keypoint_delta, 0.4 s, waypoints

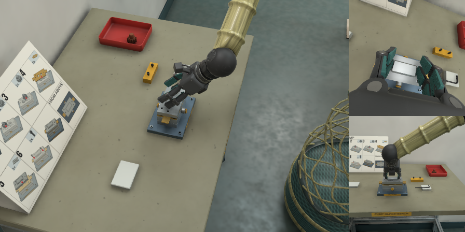R -13 1022 968, -64 75 17, 27 1 96, 62. Camera 1132, 0 76 65, 100 0 0

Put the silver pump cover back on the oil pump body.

R500507500502499510497499491
